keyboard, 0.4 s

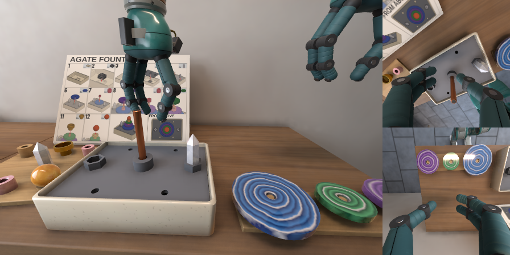R 256 -2 266, -1 100 0, -100 -1 1, 37, tips 0 -28 145, 12 27 146, -12 27 146. L -75 65 266, -5 100 1, 81 5 -58, 38, tips 0 28 145, 12 -27 147, -12 -27 147. Base. Head -9 21. Camera 210, 0 35 94, 100 0 0

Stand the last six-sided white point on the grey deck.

L> a90 f16 w20 q26 l1
